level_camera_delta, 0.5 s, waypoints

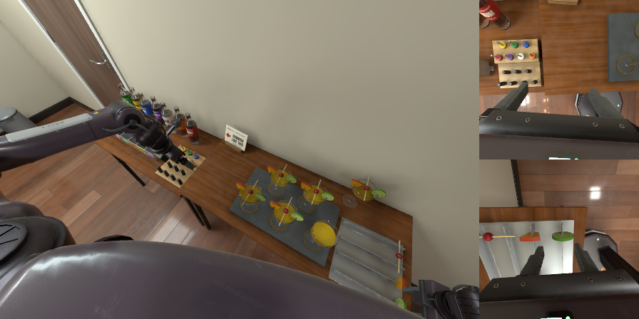R 546 727 -49, -1 100 0, -44 0 -90, 55. L -236 577 415, 19 96 23, 78 0 -62, 110. Base. Camera 820, 0 81 58, 100 0 0

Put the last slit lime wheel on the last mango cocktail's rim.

R506508488500506500500 L500500501 B500500500
